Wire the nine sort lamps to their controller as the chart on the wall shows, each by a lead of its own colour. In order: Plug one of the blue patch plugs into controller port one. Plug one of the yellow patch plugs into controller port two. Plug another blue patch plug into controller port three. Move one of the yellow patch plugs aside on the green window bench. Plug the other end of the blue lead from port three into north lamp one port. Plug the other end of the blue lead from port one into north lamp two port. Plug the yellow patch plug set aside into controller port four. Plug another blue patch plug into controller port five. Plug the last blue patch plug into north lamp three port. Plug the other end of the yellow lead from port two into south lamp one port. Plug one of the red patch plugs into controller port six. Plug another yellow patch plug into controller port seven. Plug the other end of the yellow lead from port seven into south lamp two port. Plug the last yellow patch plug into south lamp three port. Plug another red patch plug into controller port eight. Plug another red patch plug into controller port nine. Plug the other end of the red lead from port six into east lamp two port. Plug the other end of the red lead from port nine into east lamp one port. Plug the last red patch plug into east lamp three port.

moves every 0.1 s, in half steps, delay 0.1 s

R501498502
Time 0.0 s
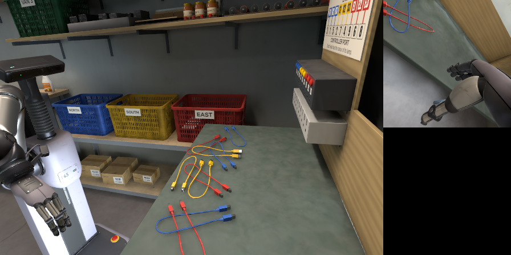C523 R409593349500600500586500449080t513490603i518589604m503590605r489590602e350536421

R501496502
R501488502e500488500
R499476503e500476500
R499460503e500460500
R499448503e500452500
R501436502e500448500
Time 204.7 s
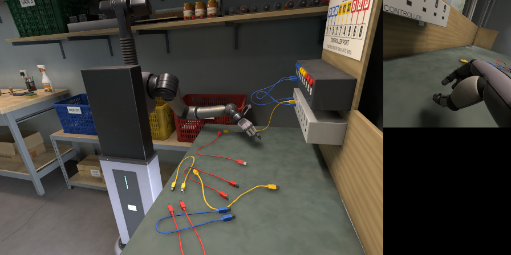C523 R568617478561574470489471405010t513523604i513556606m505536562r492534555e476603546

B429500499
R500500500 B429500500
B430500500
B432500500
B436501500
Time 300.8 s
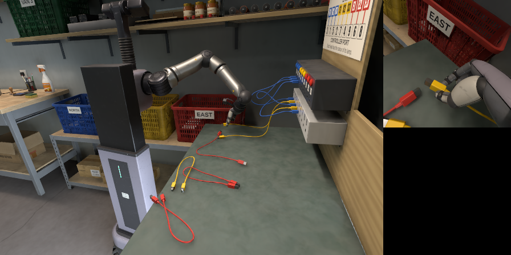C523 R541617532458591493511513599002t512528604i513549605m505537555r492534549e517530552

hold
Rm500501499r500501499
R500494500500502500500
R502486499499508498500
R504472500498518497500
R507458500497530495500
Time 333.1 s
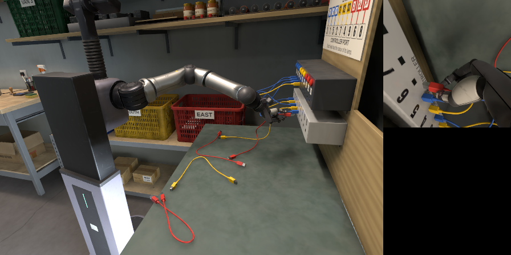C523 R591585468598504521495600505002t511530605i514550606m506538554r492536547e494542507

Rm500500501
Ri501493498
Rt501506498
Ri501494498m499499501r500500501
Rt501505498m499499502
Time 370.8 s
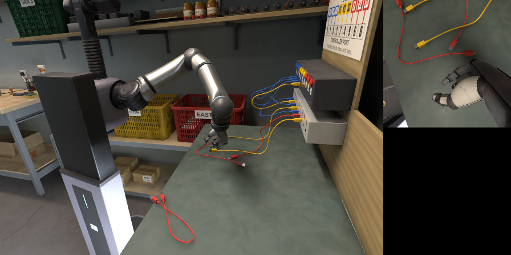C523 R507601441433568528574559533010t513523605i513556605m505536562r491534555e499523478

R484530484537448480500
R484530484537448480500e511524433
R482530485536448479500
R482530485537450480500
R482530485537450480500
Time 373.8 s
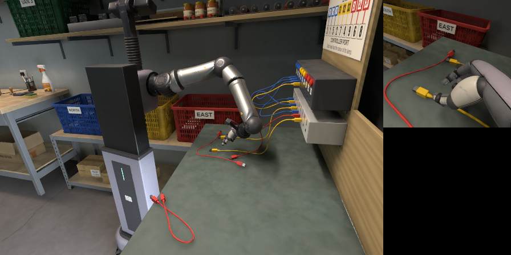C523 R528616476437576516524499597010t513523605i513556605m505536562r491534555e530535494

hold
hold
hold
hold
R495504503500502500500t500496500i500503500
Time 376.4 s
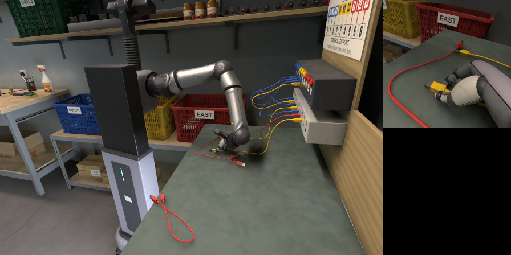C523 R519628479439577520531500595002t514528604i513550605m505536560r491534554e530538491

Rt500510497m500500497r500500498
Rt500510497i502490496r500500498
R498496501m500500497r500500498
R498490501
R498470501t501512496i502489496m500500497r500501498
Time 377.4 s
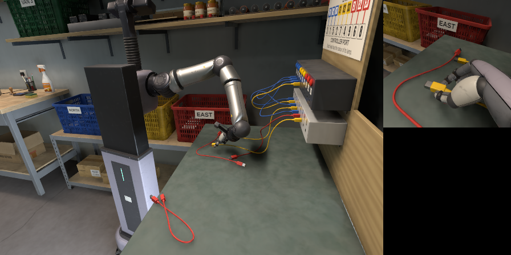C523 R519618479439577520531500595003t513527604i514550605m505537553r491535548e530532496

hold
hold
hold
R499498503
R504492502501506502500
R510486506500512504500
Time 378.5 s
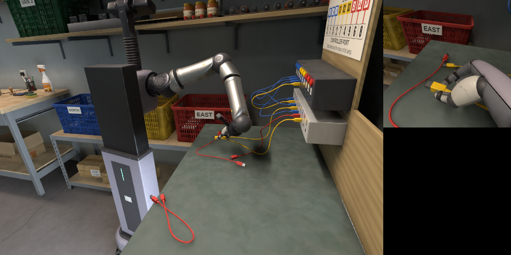C523 R524611481437569535553505585004t513527604i513550605m505538553r491535547e529531496

R525470506495560526500t502512496i502488496r500501500
R525470506493562527500
R523470507493560527500
R523470507490560527500
R522470506490560527500
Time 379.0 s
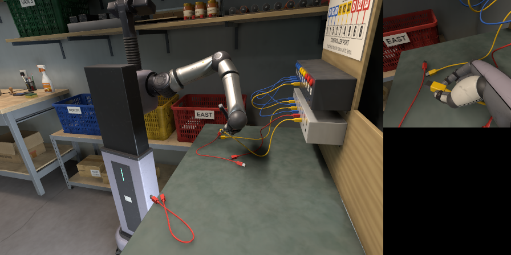C523 R530604482445560558581522553004t514528604i513550605m505538553r491536547e529528499

R523468507488560526500
R523468507485560525500
R524466509483560526500e496476556
R525466511482558525500
R525464511480558526500
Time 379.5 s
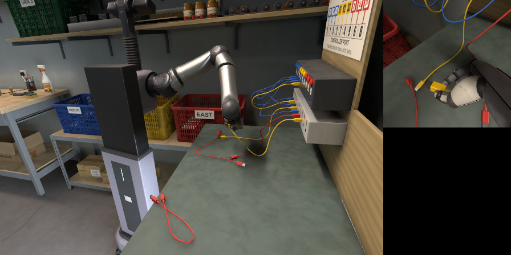C523 R536598484463558572590543511004t514528604i513550605m505538553r491536547e528522509

R526462512479558524500
R526460512477558523500t501511497
R527458514476558521500
R530456515472556519500
R532454516471556517500t501512496i502487495e469504612
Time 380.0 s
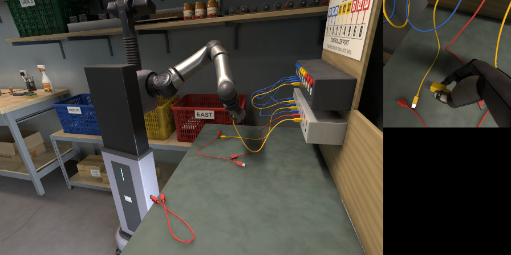C523 R543590486484567573577555467004t514527604i513550605m505538553r491536547e523517527

R534452517467556515500t501515495i502485494
R535452519466556513500t501517494i503483493
R535448519465556507500t502519493i504481492
R534444517464554503500t502521491i504479490
R528438516463554496500t503523490i505477489e451554599
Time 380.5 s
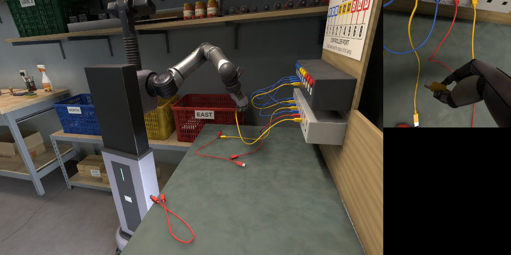C523 R551580489505582556550547427003t514528604i513550605m505538553r491536547e514522551

R522432513462552490500t502520492i504480491e451562590
R511428510462550483500t501517494i503482492e449564579
R502424503463548478500t500510497i502488496r500500499e451560566
R496422500467548471500t500509497i502489496e454560555
R493420500470546465500t500510497e456558547
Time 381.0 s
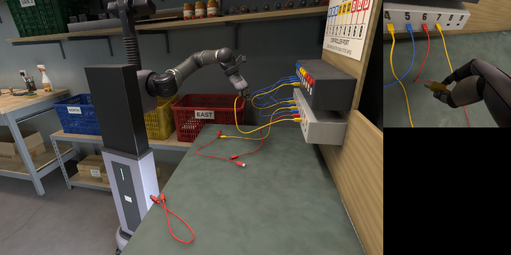C523 R555565490531591526522519404004t514527604i513550605m505538553r491536547e504535568

R490422499474544460500t500509497i501490496e459558541
R493424500476542456500t501512496i502488495
R503432494483538456500i502488496
R517444490487532459500t501513496i502487495r500500501
R543460482492524467500t501512496i502488496
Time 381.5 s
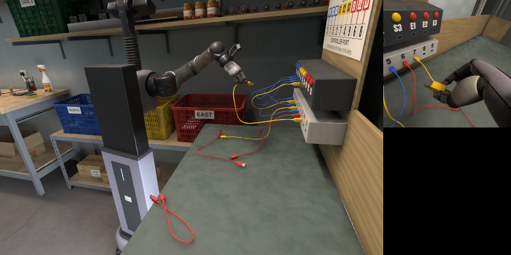C523 R556550488561579498495501400004t514527604i513550605m505538553r491536546e498545574

R566474475494516478500e542522477
R591490469497510488500e561510462
R604502464t501514495i503485494e569504452
R609510464t501517494i503482493e565496450
R605516466t502520493i504480491e562498447
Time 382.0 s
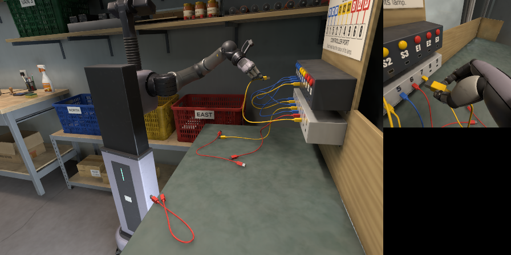C523 R575547481568573491487500401003t514528604i513550605m505538553r491536547e509547566

R595524472t502522491i504477489e554504450
R583530476t502525489i505475487e545510455
R566536482e536518462
R553534487
R537526492t501521492i504478490
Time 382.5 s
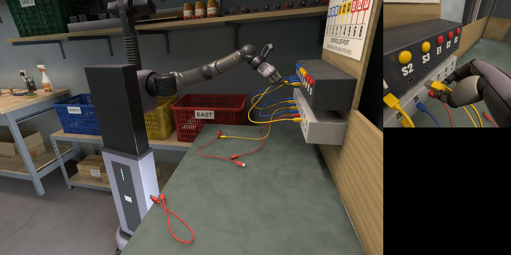C523 R592554476568572491487500401003t515528604i514549605m505538553r491536547e518550557

R523520496t500513496i502486495r500500499
R511510498t500509497i502489496
Rt500508498i502490497
Ri502491497
hold
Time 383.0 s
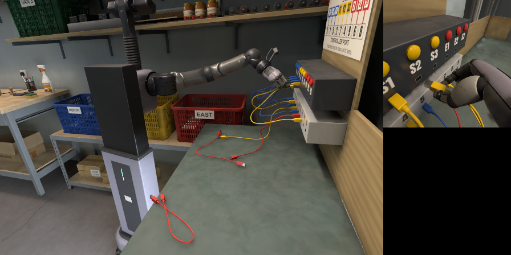C523 R596557476569572491488500401004t514527605i514550605m505538553r491536546e519551556

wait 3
R497496499
hold
hold
R503496498500500504500
R512494497500500512500
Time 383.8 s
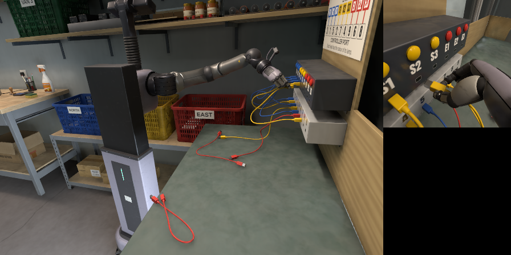C523 R596556476568572491488500401004t514527605i514550605m505538553r491536546e519551556

R519494496500500516500
R520494495502500515500
R516496495
R509496495500500504500
R504498495
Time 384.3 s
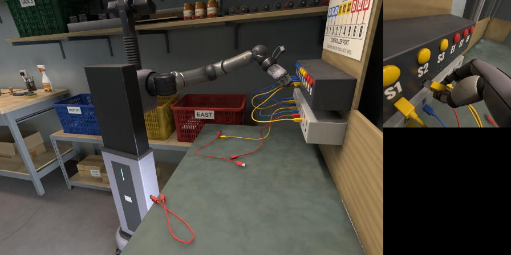C523 R599556475561578492488499401004t514527605i514550605m505538553r491536546e523548551

hold
R500498496
R497498495
R500498496
hold
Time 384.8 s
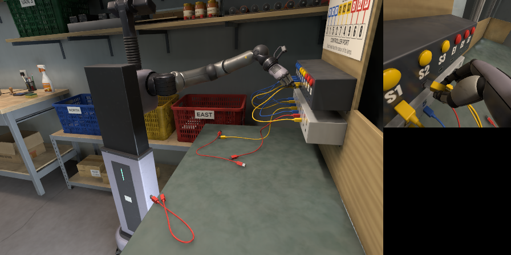C523 R600556474561579492488499401004t514527605i514550605m505538553r491536546e523548550

R502498503500512500500
R502498511500524500500
R502498515500534500500t502509497i500491497e511528487
R502498515500538500500
R503498510500530500500
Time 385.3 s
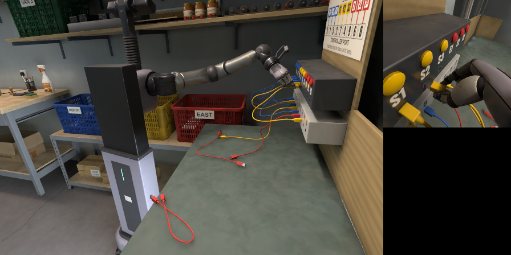C523 R601556475559579482472499404004t515527605i513550605m505538553r491536546e525551548

R503498505
Rt501511497i502490496
R500498500t501512497i502489496
R500498500i502488496
Rt501512496
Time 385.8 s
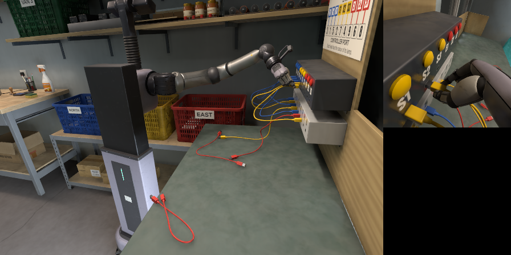C523 R601556476558579478465499406004t515527605i513550605m505538553r491536546e526552547

hold
Rt501514495i502486494
Rt501511497i502488496
Rt501513496i502487495
Rt502516495i503485494
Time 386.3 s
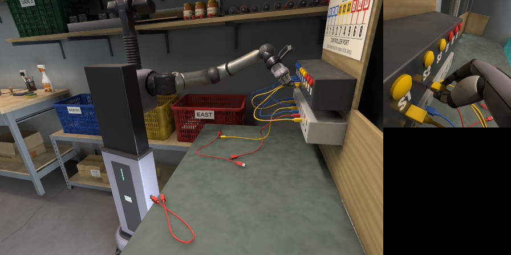C523 R601556476558579478465499406004t514527604i513550605m505538553r491536546e526552547

Rt503525489i505476488r500500501
Rt504533483i507469481
R500500500t505536479i508466477
Rt504530485i507471483
Rt503529486i506471484
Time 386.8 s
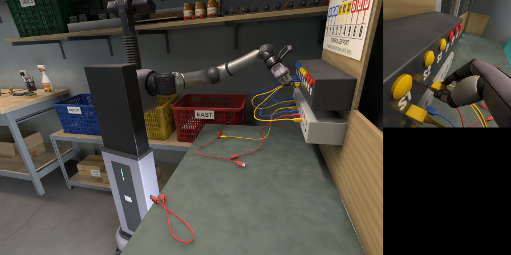C523 R601556476558579478465499406002t515529604i513549605m505538553r491536547e526552547

R501500497t504531484i507469481
R503502498t505534481i508467479
R505502497t504532482i507468480
R510502497t504531483i507469481
R511500496
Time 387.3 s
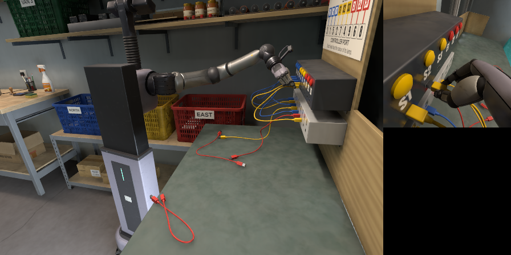C523 R602556476558579478465499406002t514529604i513549605m505538553r491536547e526552546

R511500496t505530485
hold
R503500498
hold
hold
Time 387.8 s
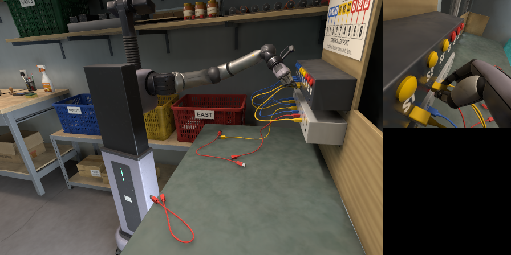C523 R603556475557579478465499406002t513528604i513549605m505538553r491536547e526551545

hold
R504502500t506534481i508467478
R506502499t506535480i508466477
R511502498
R515502498
R520504498
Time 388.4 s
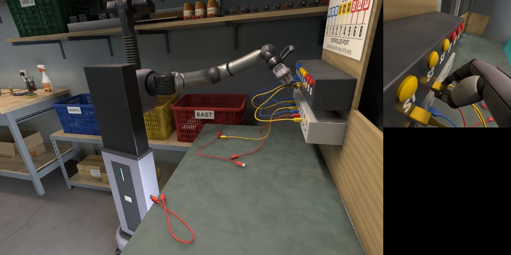C523 R603556475557579478465499406002t513529604i513549605m505538553r491536547e527551545

R524504497
R526506496500500500500
R526506496
R520506498
Rt507534480
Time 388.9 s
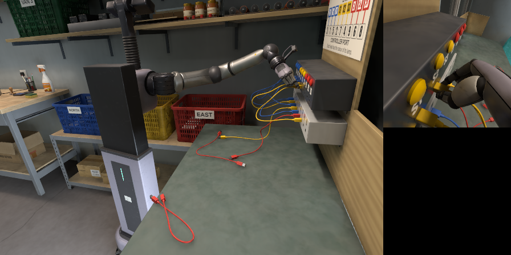C523 R605556475557579477464499407002t510529603i513550605m505538553r491536547e528551542

hold
hold
R515506498
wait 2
Rt509532483i508466479
R512506497t504516494i503482493
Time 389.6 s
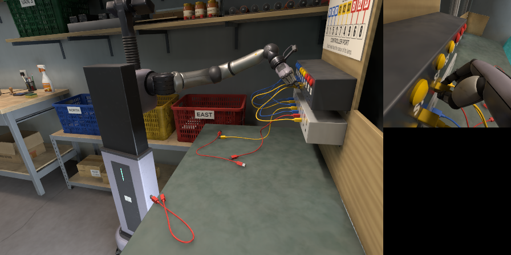C523 R606556475557579477464499407001t508530603i513551605m505538553r491536547e528550542

R511504498t500499500i500500501
R506502499t500498500i500502500
R499500498t501497500i500502500
R487494501t501496500i500502499
R475486505
R462478511
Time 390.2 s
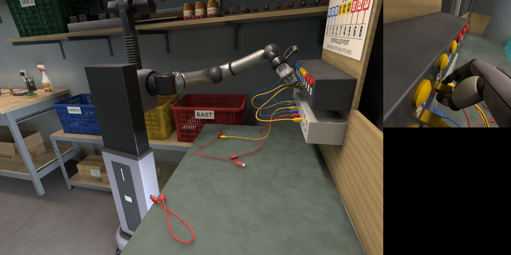C523 R605556475557579478465499407008t509526603i513555605m505538553r491536547e527550544

R447472517t501498501m500500502r500499503e480502537
R425466526t502498501m500499506r500498505e467506554
R401464533t503498501m500500505r500498506e458508567
R382466540m500500503r500499505e444508578
R371472541500498500500m500499503e434508581
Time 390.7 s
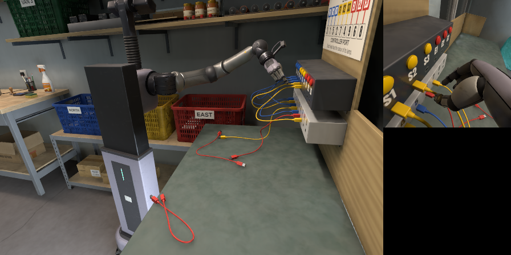C523 R589550480558579478465499406010t511523604i513556605m505537558r491534553e520551555

R371480541502494503500t501500500m500499504r500500502e431504576
R375484537503486505500m500500504e429496568
R388488531504476511500m500500502e433480556
R406492526508464514500m500501502e439460546
R426496521510454517500e454444528
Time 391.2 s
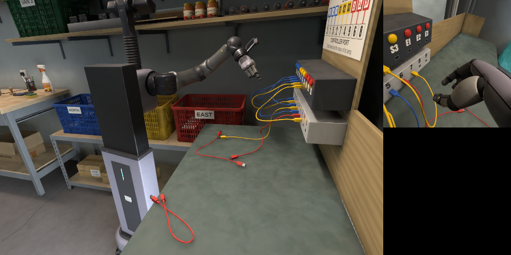C523 R565547488557581487477500403010t512523604i513556605m505536562r491534555e505549569

R442500516512446521500e464432517
R454506513514442520500e471424506
R462512514514438520500e474418499
R465520516515438517500e479420489
R468526517515436517500e485422483
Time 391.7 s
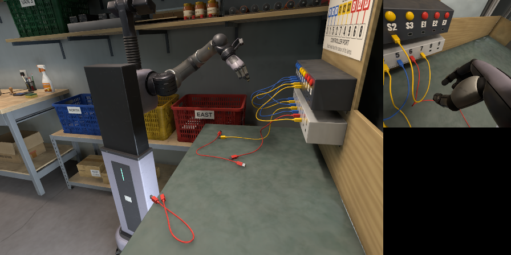C523 R555549492544588517518510402010t512523604i513555605m505537563r491534555e498533571

R471534517515436514500e490424476
R473538518517436513500e497426467
R475540520516436511500e501430462
R475540520517434509500e508436458
R473540521515434505500
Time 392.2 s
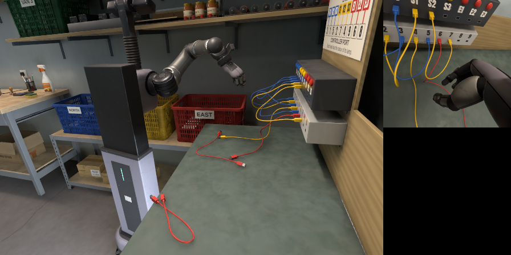C523 R549557497521588543559524423010t512523604i513555605m505537563r491534555e498518565

R474542522515434502500
R474542522514434501500
R474542522513434499500e522456443
R474542522514434496500e525464441
R477544523513434495500e528470442
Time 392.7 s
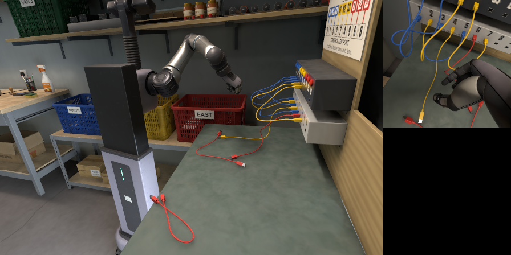C523 R543566502496583556587530461010t512523604i513555605m505537563r491534555e501508553

R478546522511434491500e531474438
R481546518510434489500e532480437
R486548515508434486500e537488436
R491550512508436486500e540496434
R494552510506436483500e540504439
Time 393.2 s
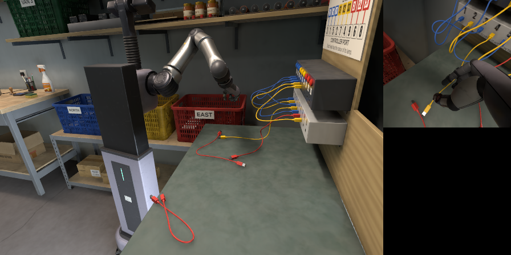C523 R539576506475580555597525509010t512523604i513555605m505537563r491534555e508504540

R496554509505436481500e541510441
R498554508504436479500e539516444
R498554508503436477500e536518451
R498554508502436476500e533522457
R496554509501438474500e531524466
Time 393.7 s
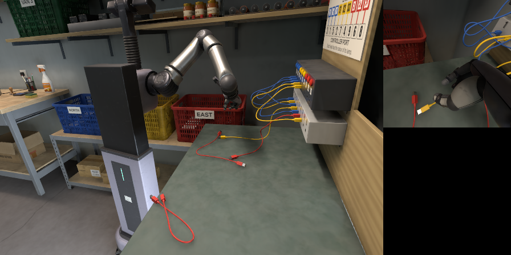C523 R538588507463583542584510553010t512523604i513555605m505537563r491534555e516507529

R496552509499438475500
R496552509496438474500
R496550509496438474500
R496550509495438473500
R496550509494440474500e517524497
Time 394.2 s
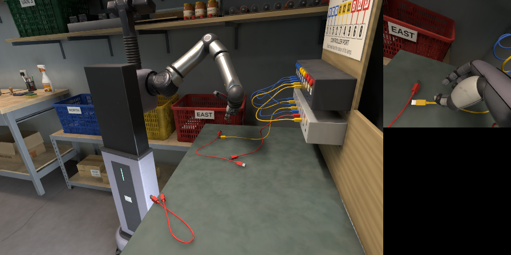C523 R537600508464590524552498585010t512523604i513555605m505537563r491534555e521511524

R493550509492440475500e515524505
R495546508493444476500e512522509
R495542508492450479500
R496530505494464482500
R496520505496474489500
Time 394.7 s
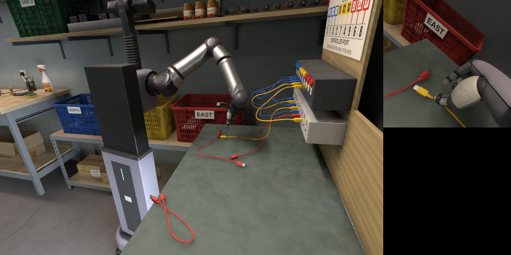C523 R537610509474596507516497599010t512523604i513555605m505537563r491534555e523515525

R497510502
hold
hold
hold
R498506504501500502500t501496500i500504500
R497516506503502505500
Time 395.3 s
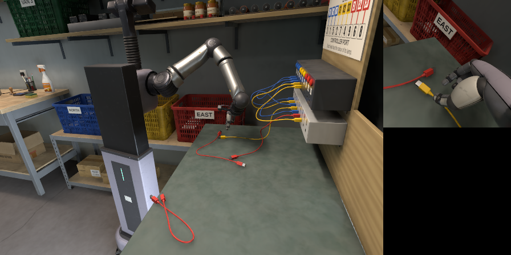C523 R537611509476597505510497600010t512523604i513556605m505537563r491534555e523516526

R495534512505502513500
R495548515509504520500
R492558518511504522500
R491560517509504520500e529554471
R490552515507502512500e522546478
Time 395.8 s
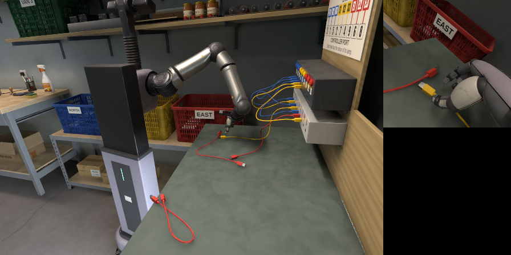C523 R536620512465593511512493599016t513519604i513559605m505537563r491534555e529524520

R490540511504502507500
R491528505
R494518501
hold
hold
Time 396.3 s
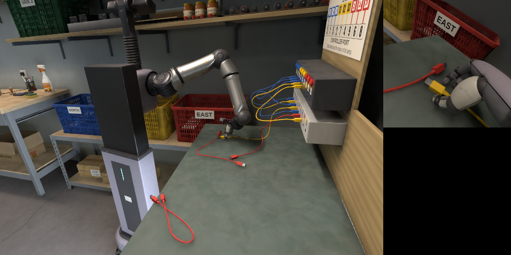C523 R534627513461591514513491599016t513520604i513559605m505537563r491534555e531529518

hold
R497504502t499502501i500496500
Rt499510501i500490500
Rt500506500i501493499m500500499
Rt500517495i502484495m500500497r500500498
Rt502526489i505475489
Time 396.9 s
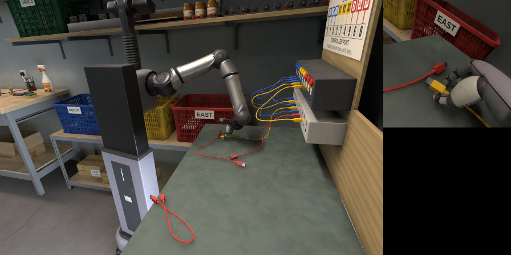C523 R534627513461591513513492599006t515525605i513552605m505537562r491534555e531529518

R498496501t501527488i504475488m500500497r500500498
R498472501t501524490m500500497r500500498
R498450501t500521491i504479490r500500498
R498438501t500513496i501486495m500500497r500500498
R498442501t500510497i500490496r500500498
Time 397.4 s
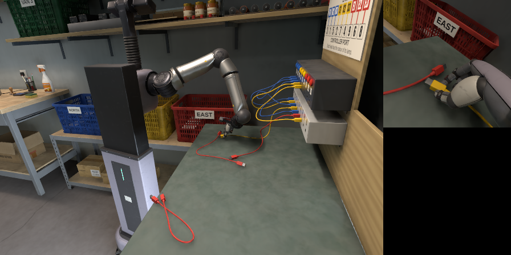C523 R534623513461591513513491599003t514528604i514550605m506537558r491534552e529524520

R498462501t501510497m500500497r500500498
R498480501i502489496r500500498
Rm500500498r500501498
Rm500500498r500501498
hold
